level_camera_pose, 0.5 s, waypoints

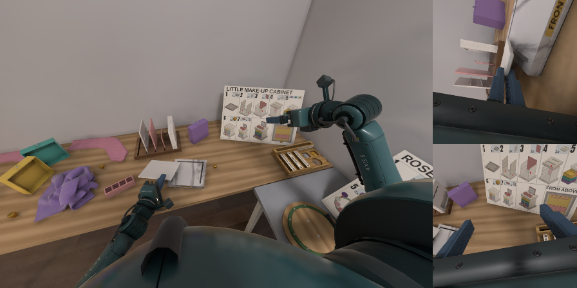R 237 283 430, -28 56 78, 94 1 34, 110. L -228 535 343, 11 24 97, -1 97 -24, 5. Base. Head -15 44. Camera 585, 0 69 72, 100 0 0
R559571357472556578594501534110 L443634336511524597499597476005 B500500500 E500500

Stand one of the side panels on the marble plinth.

L444620336510524597466592481001 E501500
